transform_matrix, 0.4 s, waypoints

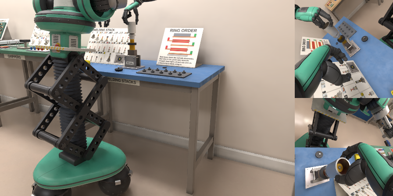R 465 -44 1055, 0 0 -100, -87 49 0, 47, tips 15 10 124, 24 72 125, 7 73 125, -10 42 56, -22 42 51. L 456 216 1040, 0 0 -100, 0 100 0, 36, tips 15 -21 124, 24 -73 126, 6 -72 125, -10 -40 66, -21 -39 60. Base. Camera -790 -1147 1049, 76 58 -30, 61 -79 -1
right matrix: -0.493 -0.870 -0.004 0.465 -0.870 0.493 -0.003 -0.044 0.005 0.002 -1.000 1.055; gripper: 0.047; thumb: 0.015 0.010 0.124; index: 0.024 0.072 0.125; middle: 0.007 0.073 0.125; ring: -0.010 0.042 0.056; little: -0.022 0.042 0.051
left matrix: -1.000 0.003 -0.004 0.456 0.003 1.000 0.001 0.216 0.004 0.001 -1.000 1.040; gripper: 0.036; thumb: 0.015 -0.021 0.124; index: 0.024 -0.073 0.126; middle: 0.006 -0.072 0.125; ring: -0.010 -0.040 0.066; little: -0.021 -0.039 0.060
base: 0.000 0.000 0.000

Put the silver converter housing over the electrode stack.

right matrix: -0.494 -0.870 -0.002 0.465 -0.870 0.494 -0.002 -0.044 0.003 0.001 -1.000 1.045; gripper: 0.033; thumb: 0.016 0.026 0.122; index: 0.023 0.064 0.123; middle: 0.006 0.065 0.123; ring: -0.010 0.042 0.057; little: -0.021 0.042 0.051
left matrix: -1.000 0.003 -0.003 0.455 0.003 1.000 0.001 0.216 0.003 0.001 -1.000 1.040
